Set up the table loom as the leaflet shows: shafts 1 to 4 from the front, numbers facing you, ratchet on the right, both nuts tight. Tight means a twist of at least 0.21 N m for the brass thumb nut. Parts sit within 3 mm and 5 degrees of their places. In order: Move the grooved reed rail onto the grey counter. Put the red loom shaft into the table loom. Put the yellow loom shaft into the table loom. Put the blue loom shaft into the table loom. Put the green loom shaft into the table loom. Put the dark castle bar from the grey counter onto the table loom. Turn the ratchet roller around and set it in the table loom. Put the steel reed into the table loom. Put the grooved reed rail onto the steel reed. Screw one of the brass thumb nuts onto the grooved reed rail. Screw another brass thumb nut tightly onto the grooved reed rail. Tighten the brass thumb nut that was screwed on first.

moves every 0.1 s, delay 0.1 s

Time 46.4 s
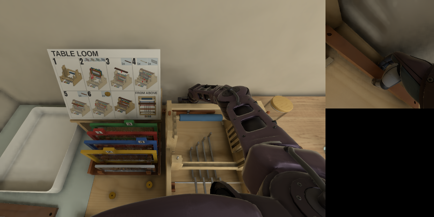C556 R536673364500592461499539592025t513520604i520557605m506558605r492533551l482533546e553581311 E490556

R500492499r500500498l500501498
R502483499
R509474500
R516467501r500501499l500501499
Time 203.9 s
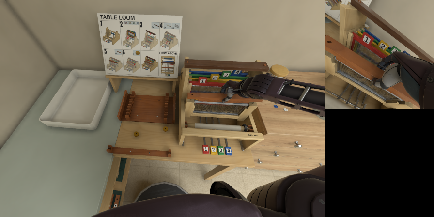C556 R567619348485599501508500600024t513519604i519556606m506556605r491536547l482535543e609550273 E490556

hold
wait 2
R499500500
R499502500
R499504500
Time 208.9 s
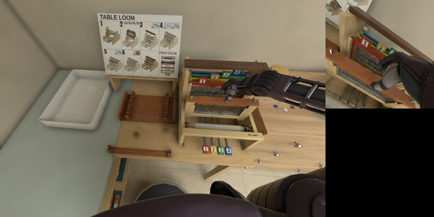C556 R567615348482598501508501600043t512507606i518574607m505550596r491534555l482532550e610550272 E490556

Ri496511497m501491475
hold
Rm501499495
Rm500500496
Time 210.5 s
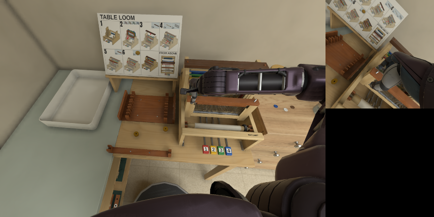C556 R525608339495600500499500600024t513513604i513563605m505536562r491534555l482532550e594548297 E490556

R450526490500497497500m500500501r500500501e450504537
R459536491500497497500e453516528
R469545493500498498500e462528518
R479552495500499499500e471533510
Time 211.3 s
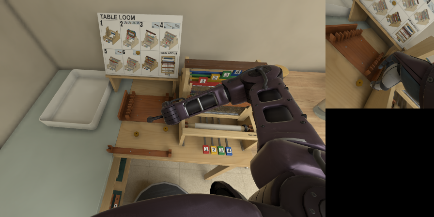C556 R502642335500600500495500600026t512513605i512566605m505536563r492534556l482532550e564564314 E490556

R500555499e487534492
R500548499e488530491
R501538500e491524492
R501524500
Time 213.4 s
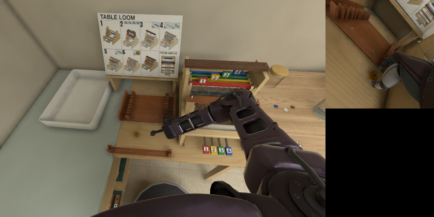C556 R503671335500600500494500600020t512517605i513562605m505536563r492534556l482532550e557583309 E490556

R499511500t500505500i500496500
R499507499t500505500i500496500
Rt500505500i500495500
Rt500500499
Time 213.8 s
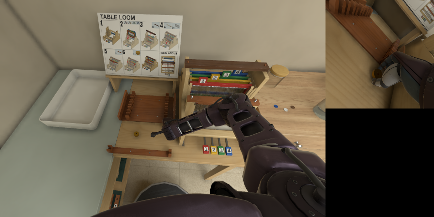C556 R503675335500600500494500600014t512521605i513558605m505536563r492534556l482532550e555586308 E490556

Rt500504499m500500499r500500499
Rt501509498i501492498m500500498r500500498l500501499
R500499499t502514497i502489497m500500497r500500497l501500498
R500489499500499500500t501513497m500500497
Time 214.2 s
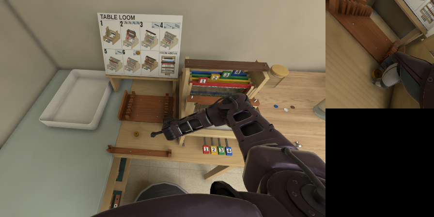C556 R503675335500600500494500600012t512522605i513557605m505536561r492534555l482533549e555586308 E490556

R499475500t501513497i502488497m500500497r500500498l501501498e508483507
R499459500501498500500m500500497r500500498l501500498e512472511
R499448499500498500500r500500498e516466511
R501441499500497499500m500500497r500500498l500500498e520463509
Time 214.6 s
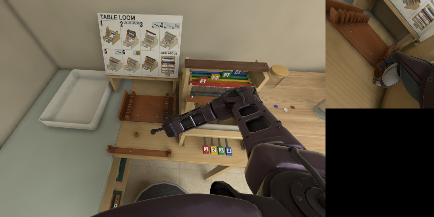C556 R503663335500600501492499600011t512523605i513557605m505536558r492534552l483533547e558580310 E490556

R504440499500497499500e521460507
R509440500500496500500m500500497r500500498l500500498e524458503
R513440501500495500500
R520444501499494500500m500501498r500501498l500501498
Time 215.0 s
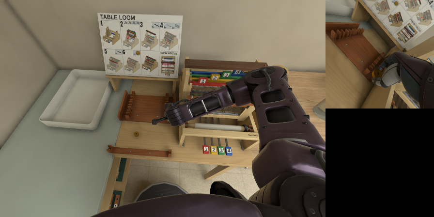C556 R506639335500600501488499599011t512523605i513557605m505537555r492534550l482533545e567564313 E490556

R527448501499493499500
R536452502500492499500e546463474
R543458503500491500500
R548467503500491500500t502513496r500501499l500501500
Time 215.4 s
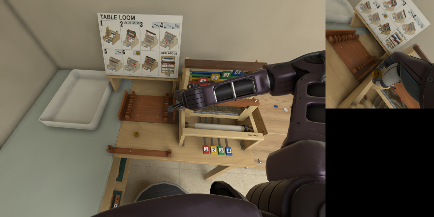C556 R518619337500600501478499597012t512523605i513557605m505537553r492535548l482534543e583549307 E490556

R552473504500490500500
R556481504499490500500
R557487505500490500500
R558493505500490499500
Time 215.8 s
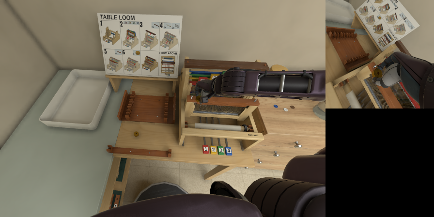C556 R540609339499600500465500594011t513523604i513557606m505537553r492535548l482535543e602543287 E490556

R559496506500490499500
R559499505500490499500
R559499505500490499500
R559499505500490499500
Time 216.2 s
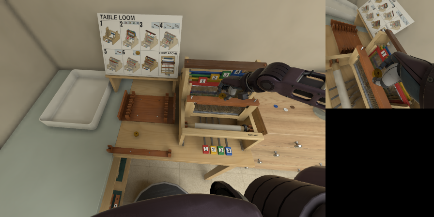C556 R564608341500600500452500588011t513523604i513557606m505537553r492535548l482535543e611547269 E490556

R558499505500490499500
R558500505500490499500
R558500505500490499500
R551503505500491500500
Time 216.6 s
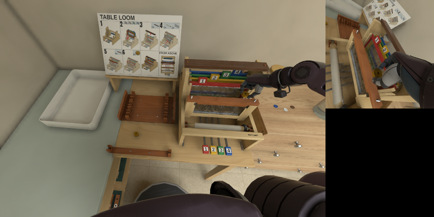C556 R588608344500600500441500581011t513523604i513557606m505537553r492535548l482535543e613549262 E490556

R540507504500493500500t502512497i501487496r499501499
R523510503501495499500
R509511501
R501509499
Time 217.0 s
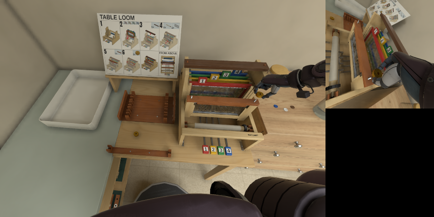C556 R602611345500600501434499575012t513523605i513557605m505537553r491536547l482535543e612548266 E490556

R498505499
R498502499
hold
hold
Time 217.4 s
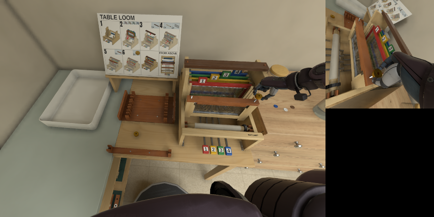C556 R603613345500600501434500575012t513523605i513556605m505537553r491536547l482535543e612548267 E490556

hold
hold
hold
R498499500
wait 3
R498500499499500500500
R499502499
R499504499
R500505499
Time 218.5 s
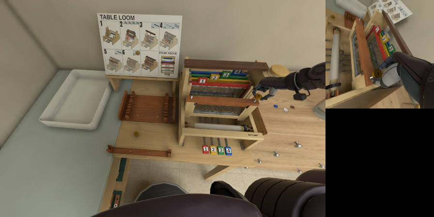C556 R602614345500600500434500575012t513523605i513556605m505537553r491536547l482535543e611548267 E490556

R499505499
R500503499
R500502499
R499500498
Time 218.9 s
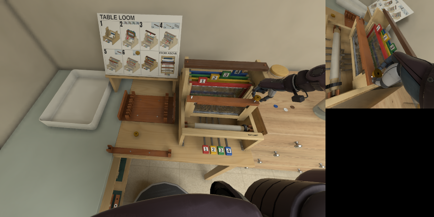C556 R603616345500600500434500575012t513523605i513556605m505537553r491536547l482535543e611549268 E490556

R497500498
R496499499t500512497
R497500500
R498500501
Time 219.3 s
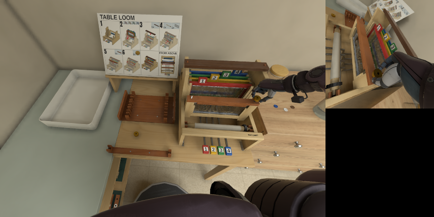C556 R602616345500600500434500575012t513523605i512556605m505537553r491536547l482535543e611549268 E490556

R500500502
R500500501
R499502499
R498503498
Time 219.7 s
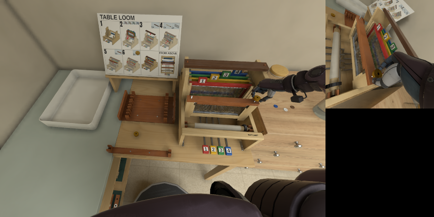C556 R603616345500600500434500575012t512522605i513556605m505537553r491536547l482535543e611549269 E490556

R499504499
R499503499
R499502499
R498501499
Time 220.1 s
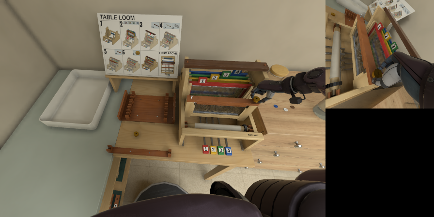C556 R603618345500600500434500575012t512522605i513556605m505537553r491536547l482535543e611549269 E490556

R499502499
hold
R499499500
hold
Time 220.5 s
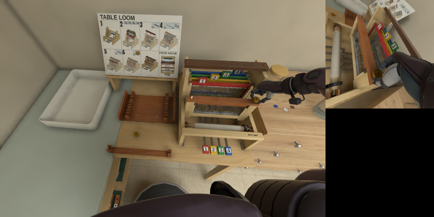C556 R603619345500600500434500575012t512523605i512556605m505537553r491536547l482535543e611549269 E490556

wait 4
Ri502489497
Rt501506499i501495499
Rt500499500i500501500
Rt500497500i500502500
R499498499t500496500i500504500
R503497494t500492500i500508500m500499503r500499502l500499502
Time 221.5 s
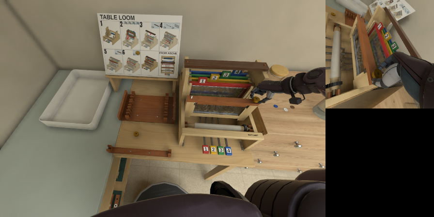C556 R603618345500600500434500575015t512520605i513558605m505537553r491536547l482535543e611549269 E490556

R508498490m500500505r500498503l500498503
R512499492t500496500i500503500m500500505r500498506l501498505
R514499496i500499500m500500505l500500503
R515500497i500494500m500500504l500500503
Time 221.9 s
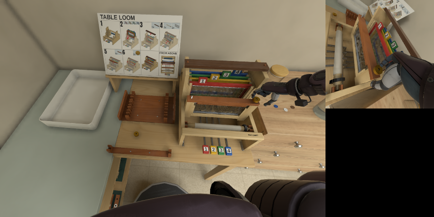C556 R606618343500600500434500575028t512514605i513571605m505537558r491534551l482533547e612549267 E490556

R514500494i500490500m500500504r500500502
R509500491i501488500m500500502
R502499488i502488500r500500502l501500501
R495499488i502490499
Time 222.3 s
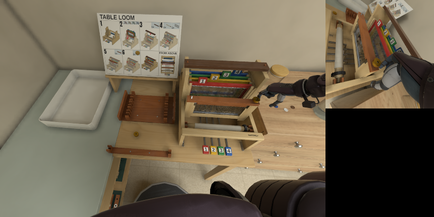C556 R611618341500600500434500575025t512514605i511567605m505537562r491534554l481533549e612549266 E490556

R489499489i502493499
R484499493l500500501
R482499497i501502501
R482500502i500505501
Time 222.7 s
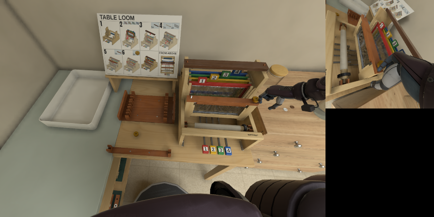C556 R607618338500600500434500575019t512514605i513555604m505537562r491534555l482533550e613550262 E490556

R484500505i500509502
R489500508i499511502
R494500511i499513501
R502501512i498512501
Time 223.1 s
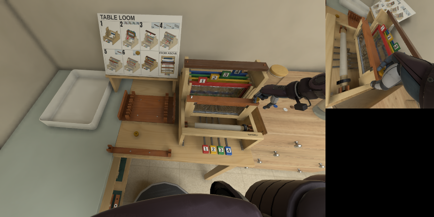C556 R603618339500600500434500575021t512514605i514558605m505537562r491534555l482533550e613550262 E490556

R508501511i498510500
R513500507i498506500
R515500503i498500499
R515499498i499496500
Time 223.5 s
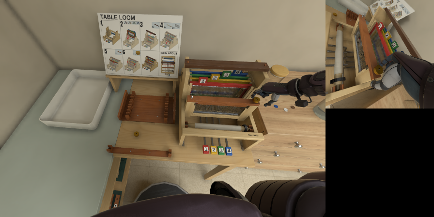C556 R607618342500600500434500575029t512514605i512573605m505537562r491534555l482533550e612549266 E490556

R512499495i499493500
R508499491i500490500
R502500489i501489500
R495500489i502489500
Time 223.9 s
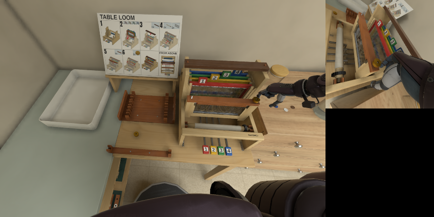C556 R611618341500600500434500575028t512514605i510573605m505537562r491534555l482533550e612549266 E490556

R489499489i502490500
R483499491
R480499496i501499500
R480500501i501504500
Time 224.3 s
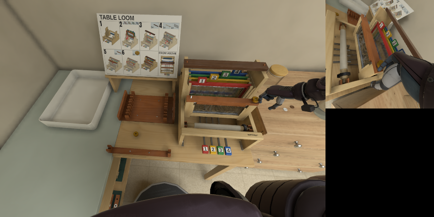C556 R608618338500600500434500575020t512514605i513556604m505537562r491534555l482533550e613550262 E490556

R483500505i501507501
R489500509i500510501
R495500511i499511501
R502500511i499512501
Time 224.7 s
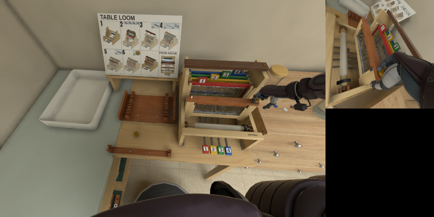C556 R603618339500600500434500575021t512514605i514558604m505537562r491534555l482533550e613550262 E490556

R508500510i498511501
R513501508
R516501504
R515500499i498496500
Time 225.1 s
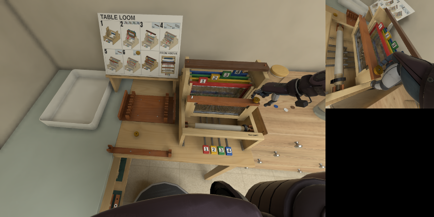C556 R607618342500600500434500575029t512514605i513574605m505537562r491534555l482533550e612549266 E490556

R513499495i498492500
R508499491i499490500
R502500489i501488500
R495500489i502489500
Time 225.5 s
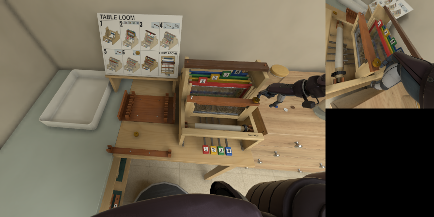C556 R611618341500600500434500575028t512514605i510571605m505537562r491534555l482533550e612549266 E490556

R489499489i502490500
R483499492
R480499496i501499500
R481500501i501504500
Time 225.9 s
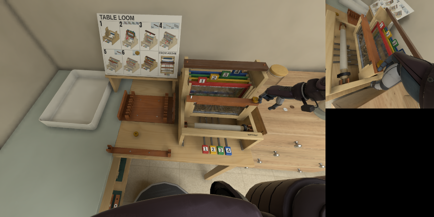C556 R608618338500600500434500575020t512514605i513556605m505537562r491534555l482533550e613550262 E490556

R484500505i500507501
R489500509i500510501
R494500511i499512502
R501500512i499513501
